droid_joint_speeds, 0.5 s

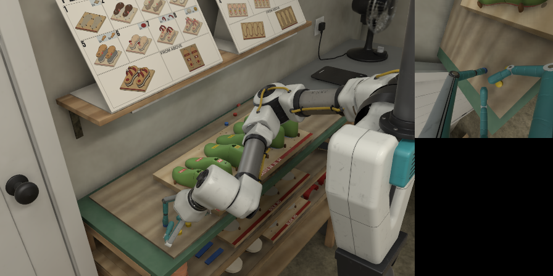R joints 75 10 -110 122 26 -100 -64, 501 116 21, 65 1 -76, -76 0 -65, 10, tips 0 -2 201, 14 8 146, -14 8 146. Torso joints 318. Base. Camera -148 606 785, 59 -61 -53, -74 -67 -5

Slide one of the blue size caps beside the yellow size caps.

[0.01, 0.00, 0.01, 0.01, 0.01, -0.01, 0.00, 0.93, 0.000, 0.001, -0.002, 0.000, 0.000, 0.000, 0.000, 0.000, 0.000, 0.000, 0.000, 0.000, 0.000]
